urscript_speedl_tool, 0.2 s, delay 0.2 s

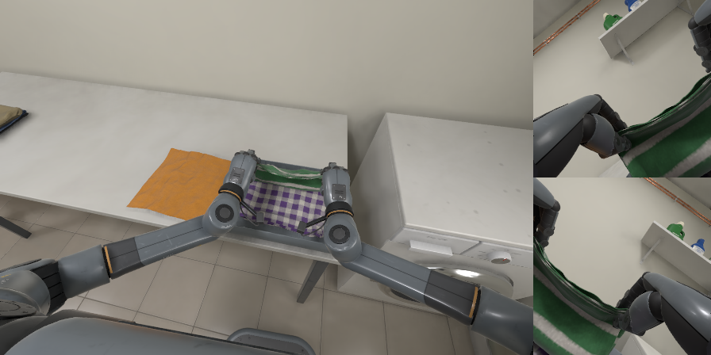R 171 525 425, 8 62 78, 5 -79 62, 0, tips 16 35 125, 24 52 125, 6 53 126, -13 47 121. L -34 523 470, 21 61 77, -17 80 -58, 0, tips 16 -36 125, 24 -52 125, 6 -53 127, -13 -48 121. Base. Head 9 52. Camera 1465, 0 78 62, 100 0 0

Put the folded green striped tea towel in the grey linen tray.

speedl(in_tool([0.006, -0.056, -0.008, 0.07, 0.00, -0.01]), a=5) # right
rq_move(255) # right
set_thumb([0.000, 0.000, 0.000]) # right
set_index([0.000, 0.000, 0.000]) # right
set_middle([0.000, 0.000, 0.000]) # right
set_ring([0.000, 0.000, 0.000]) # right
speedl(in_tool([0.003, 0.055, -0.009, -0.04, 0.00, 0.01]), a=5) # left
rq_move(255) # left
set_thumb([0.000, 0.000, 0.000]) # left
set_index([0.000, 0.000, 0.000]) # left
set_middle([0.000, 0.000, 0.000]) # left
set_ring([0.000, 0.000, 0.000]) # left
set_base([0.000, 0.000, 0.00])
set_head([0.00, 0.00])
